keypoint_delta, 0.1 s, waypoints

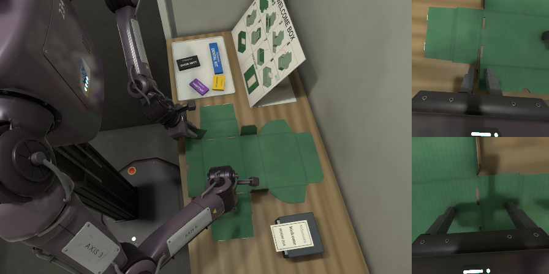R 60 959 230, 19 98 2, 9 0 -100, 100. L -75 899 443, 47 88 4, 9 0 -100, 21. Base. Camera 1775, -3 91 42, 100 3 0

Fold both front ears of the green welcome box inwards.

R500512500498500505501499496 L502499500498501504499502495 B500501500
